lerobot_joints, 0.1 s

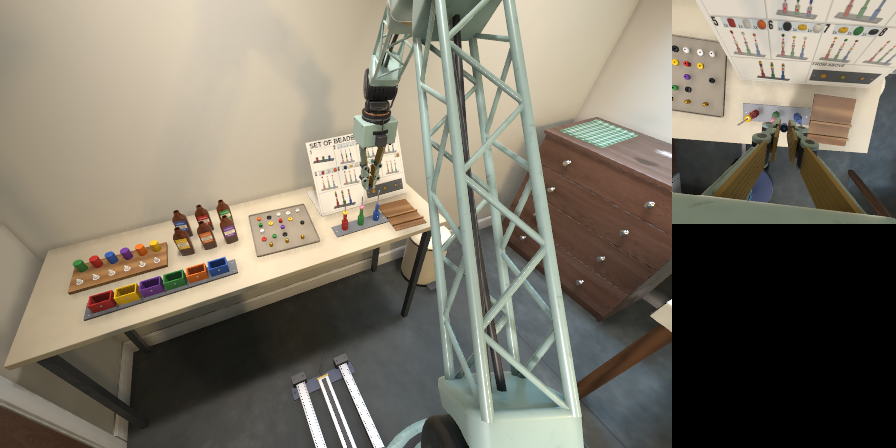R joints 19 45 88 1 47 -18, 851 -281 192, 0 2 -100, -4 -100 -2, 14. Torso joints 146. Camera 57 178 803, 69 -28 -67, -38 -92 0
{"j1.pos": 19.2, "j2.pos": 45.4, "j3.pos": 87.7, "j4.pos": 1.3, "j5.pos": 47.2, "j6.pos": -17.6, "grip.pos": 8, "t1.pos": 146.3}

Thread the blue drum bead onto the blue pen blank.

{"j1.pos": 21.1, "j2.pos": 45.7, "j3.pos": 87.1, "j4.pos": 0.2, "j5.pos": 47.3, "j6.pos": -18.7, "grip.pos": 5, "t1.pos": 146.3}
